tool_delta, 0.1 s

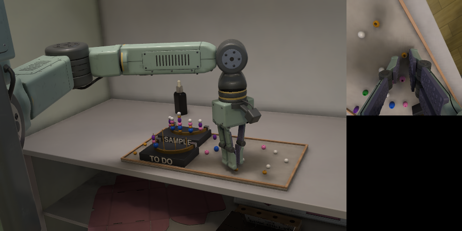R 116 392 820, 0 100 0, -88 0 -47, 16. Base. Camera 431, -3 32 95, 100 8 0

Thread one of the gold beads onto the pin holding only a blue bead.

R500500509500500500500 B500500500
